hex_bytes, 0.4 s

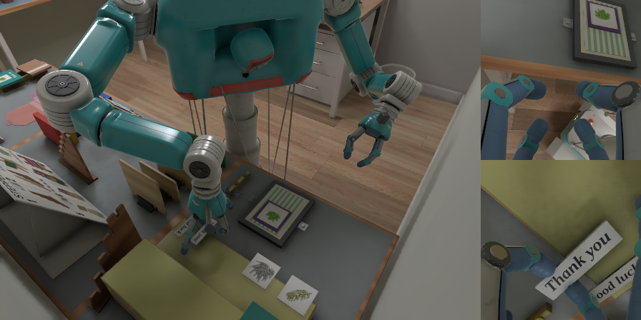R -95 634 447, -6 100 -4, -80 -2 61, 16, tips 0 -15 110, 81 0 119, 0 14 111, -81 0 119. L 281 592 625, -55 66 -51, -73 -67 -7, 39, tips 0 26 123, 26 0 123, 0 -26 123, -27 0 123. Camera 691, -2 68 73, 100 3 0

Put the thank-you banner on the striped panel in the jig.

55B6F06CF7DB7EFA69FD48008008007EA80080380080080081180080A800800800800800800B01800800800800800800800800800800800800
